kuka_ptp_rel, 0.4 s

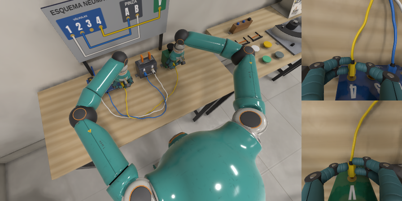R joints 99 69 -67 89 91 -90 -43, 570 -268 43, 4 -1 -100, 6 100 0, 8, tips 0 -15 129, 12 8 131, -12 13 130. L joints 114 40 -79 71 92 -92 -37, 594 85 44, 2 11 -99, 6 99 11, 10, tips 0 16 130, 12 -9 132, -12 -14 130. Torso joints 403. Base. Camera 142 151 768, 36 -21 -91, -50 -87 0

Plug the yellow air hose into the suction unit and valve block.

R: PTP_REL {A1 0.48, A2 -2.06, A3 -0.17, A4 -4.52, A5 -0.45, A6 -0.30, A7 -2.50}
R: GRIP(0.0)
R: SET_thumb({thumb_x 0.0, thumb_y -9.4, thumb_z 7.4})
R: SET_index({index_x 0.0, index_y 7.1, index_z 5.5})
R: SET_middle({middle_x 0.0, middle_y 7.2, middle_z 4.6})
L: PTP_REL {A1 0.10, A2 -2.48, A3 0.11, A4 -6.66, A5 0.05, A6 -0.38, A7 -4.33}
L: GRIP(0.0)
SET_base({forward -0.5, left 0.0, turn_left -0.01})
